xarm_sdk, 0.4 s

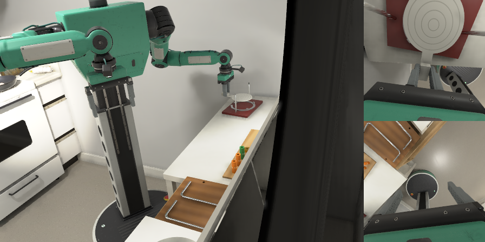R 485 -125 370, 0 0 -100, 0 -100 0, 110. L 28 619 83, -1 0 -100, 46 -89 0, 23. Base. Camera 1375 -326 724, -81 39 -43, 48 87 -11
right.set_servo_cartesian([484.7, -125.4, 369.9, 180.0, 0.1, 0.0])
right.set_gripper_position(850)
left.set_servo_cartesian([27.5, 619.1, 83.0, -179.8, 0.9, 27.7])
left.set_gripper_position(177)
base.move(0.0, 0.0, 0.0)

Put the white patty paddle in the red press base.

right.set_servo_cartesian([484.4, -125.5, 370.0, 180.0, 0.1, 0.0])
left.set_servo_cartesian([26.5, 621.6, 60.1, -179.8, 0.2, 27.2])
left.set_gripper_position(1)
